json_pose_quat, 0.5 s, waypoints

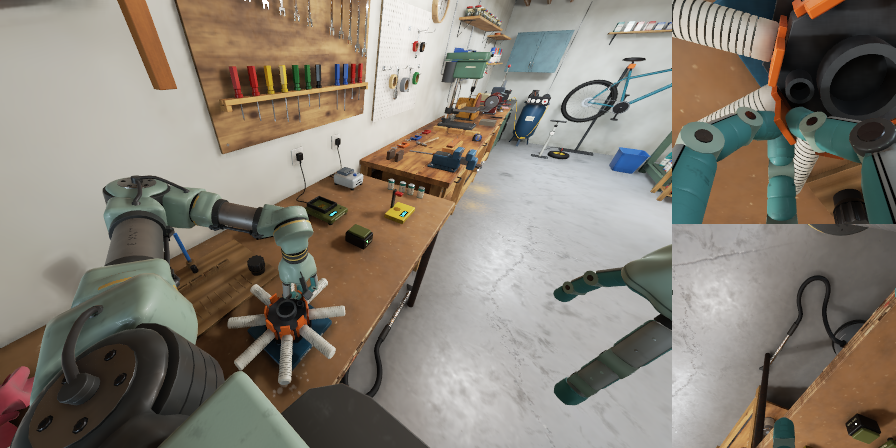R 365 -115 374, 0 0 -100, 0 100 0, 142, tips 0 -82 147, 71 41 147, -71 41 147. L 340 370 112, 3 4 -100, -100 0 -3, 0, tips 0 10 145, 5 -5 144, -5 -5 144. Base. Head 38 36. Camera 95 55 631, 64 50 -59, 61 -79 0
{"right": {"position": [0.365, -0.115, 0.374], "rotation": [0.002, -0.001, -1.000, 0.000], "gripper": 0.142, "thumb": [0.000, -0.082, 0.147], "index": [0.071, 0.041, 0.147], "middle": [-0.071, 0.041, 0.147]}, "left": {"position": [0.340, 0.370, 0.112], "rotation": [0.024, -0.708, 0.706, 0.005], "gripper": 0.000, "thumb": [0.000, 0.010, 0.145], "index": [0.005, -0.005, 0.144], "middle": [-0.005, -0.005, 0.144]}, "base": [0.000, 0.000, 0.000], "head": [0.661, 0.630]}

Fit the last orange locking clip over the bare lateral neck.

{"right": {"rotation": [0.001, -0.001, -1.000, 0.000]}, "left": {"position": [0.341, 0.370, 0.104], "gripper": 0.031, "thumb": [0.000, -0.018, 0.126], "index": [-0.024, 0.014, 0.115], "middle": [0.025, 0.014, 0.115]}}
